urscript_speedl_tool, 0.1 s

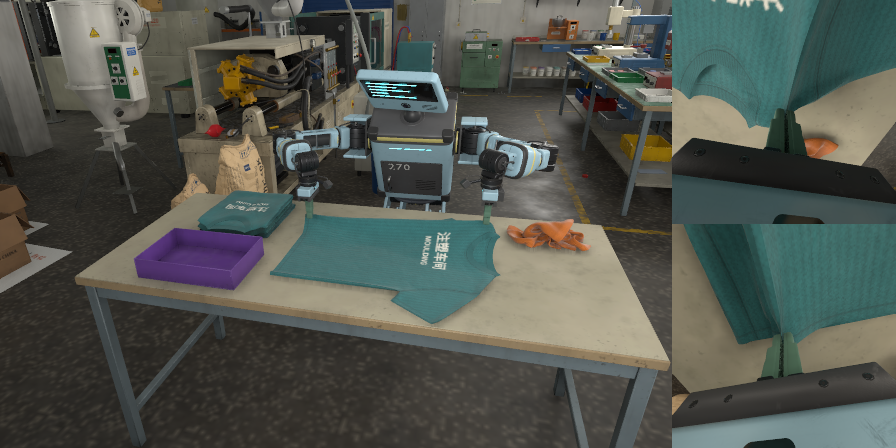R -120 728 1635, 0 100 -1, -26 -1 -96, 2. L 486 689 1459, -1 100 0, 27 0 96, 2. Base. Camera 788, -1 43 90, 100 3 0

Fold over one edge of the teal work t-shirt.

speedl(in_tool([-0.001, -0.028, 0.087, 0.00, 0.00, 0.00]), a=5) # right
rq_move(255) # right
speedl(in_tool([0.000, 0.000, 0.000, 0.00, 0.00, 0.00]), a=5) # left
rq_move(254) # left
set_base([0.000, 0.000, 0.00])
